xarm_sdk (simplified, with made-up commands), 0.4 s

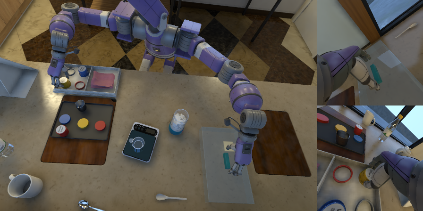R 508 -385 892, 0 -1 -100, 100 -8 0, 40, tips 15 19 124, 24 74 125, 6 74 125, -10 42 56. L 662 526 950, 0 0 -100, -97 -26 0, 88, tips 15 5 124, 24 -98 126, 7 -98 125, -10 -40 66. Base. Camera 944 216 1697, -50 -7 -86, -29 95 9
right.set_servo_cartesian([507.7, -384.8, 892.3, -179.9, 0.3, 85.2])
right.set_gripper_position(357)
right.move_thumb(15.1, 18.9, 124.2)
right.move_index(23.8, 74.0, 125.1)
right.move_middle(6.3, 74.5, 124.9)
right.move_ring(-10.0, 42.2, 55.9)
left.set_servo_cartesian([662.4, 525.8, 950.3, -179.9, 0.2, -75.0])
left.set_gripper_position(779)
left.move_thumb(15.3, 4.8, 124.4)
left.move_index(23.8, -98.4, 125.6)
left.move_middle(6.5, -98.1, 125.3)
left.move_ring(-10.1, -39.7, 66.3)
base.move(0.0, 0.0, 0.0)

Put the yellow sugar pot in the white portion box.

right.set_servo_cartesian([507.7, -384.9, 893.7, -179.8, 0.3, 85.2])
right.set_gripper_position(399)
right.move_thumb(15.1, 16.1, 124.4)
right.move_index(23.8, 75.8, 125.3)
right.move_middle(6.3, 77.2, 125.2)
right.move_ring(-10.0, 41.9, 56.6)
left.set_servo_cartesian([662.5, 525.8, 950.2, -179.9, 0.2, -75.0])
left.set_gripper_position(776)
left.move_thumb(15.4, 4.7, 124.4)
left.move_index(23.2, -98.3, 124.9)
left.move_ring(-10.0, -39.7, 66.4)
